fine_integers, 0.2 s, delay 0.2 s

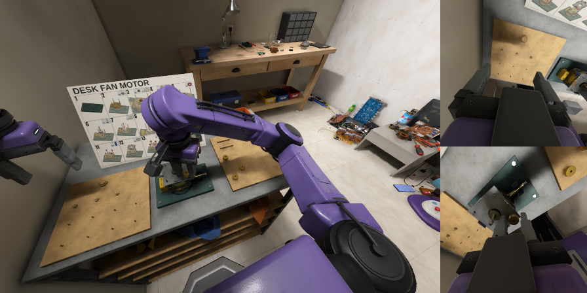R 392 -35 112, 0 0 -100, -52 -86 0, 31. L 478 269 178, 0 0 -100, 0 -100 0, 94. Base. Head -23 46. Camera 124 -31 477, 64 -27 -72, -39 -92 0
39171,-3533,11239,-30243,8453,-3,3074,47823,26921,17758,31413,0,-3,9400,0,0,0,-4010,8014

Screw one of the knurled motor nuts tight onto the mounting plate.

39164,-3532,11242,-30095,8970,0,0,47821,26924,17756,31411,-2,-6,9400,-17,22,0,-4001,8015
